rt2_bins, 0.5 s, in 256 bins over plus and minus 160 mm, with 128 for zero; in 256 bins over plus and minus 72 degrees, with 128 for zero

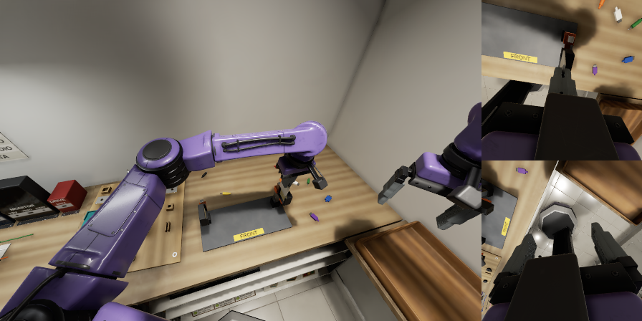R 407 -288 357, 0 0 -100, -34 -94 0, 94. L 528 -44 232, 15 8 -99, 48 -88 0, 3. Base. Camera 131 19 683, 71 17 -69, 23 -97 0

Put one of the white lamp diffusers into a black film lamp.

0 128 128 128 128 128 128 0 127 126 126 124 135 128 255 128 128 128
